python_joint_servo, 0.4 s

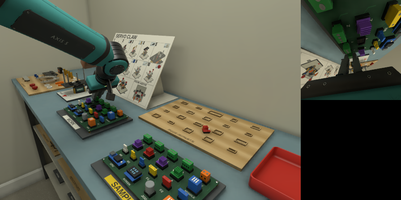R joints -3 3 115 49 58 -98, 681 170 44, 17 65 -74, -97 25 0, 12. Camera 216 -405 313, 77 52 -38, 56 -83 0
arm.servo_j([-0.044, 0.052, 2.011, 0.850, 1.018, -1.718])
arm.gripper.move(0.012)

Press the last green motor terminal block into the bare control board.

arm.servo_j([-0.044, 0.053, 2.007, 0.848, 1.020, -1.713])
arm.gripper.move(0.022)
